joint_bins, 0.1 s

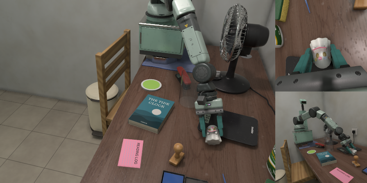R joints -17 74 18 67 -62 11 -102, 647 294 44, 49 28 -83, 3 -95 -30, 49. Camera 1345 178 669, -80 -20 -57, -25 97 1

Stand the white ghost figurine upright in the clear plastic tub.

133 125 135 131 130 132 124 120
